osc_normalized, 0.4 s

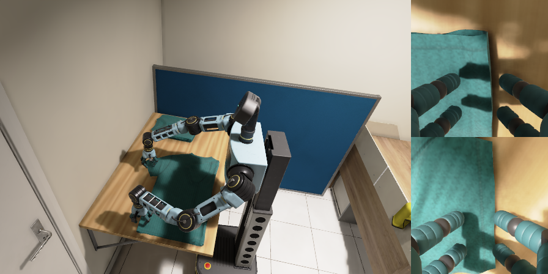R 609 -252 33, 1 0 -100, 91 40 1, 27, tips 18 -22 131, 19 21 130, -19 21 130, -19 -21 130. L 546 168 30, -1 0 -100, 99 -11 -1, 36, tips 19 26 131, 19 -26 131, -19 -26 131, -19 26 131. Base. Camera 233 927 1259, 1 -78 -62, -99 -8 8

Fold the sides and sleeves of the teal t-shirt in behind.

[0.013, 0.009, -0.082, 0.001, -0.009, 0.040, 0.44, 0.000, -0.039, 0.011, 0.000, 0.058, 0.016, 0.000, 0.058, 0.016, 0.000, -0.058, 0.016, 0.002, -0.002, -0.062, 0.000, 0.000, 0.000, 0.36, 0.000, 0.000, 0.000, 0.000, 0.000, 0.000, 0.000, 0.000, 0.000, 0.000, 0.000, 0.000, 0.000, 0.000, 0.000]
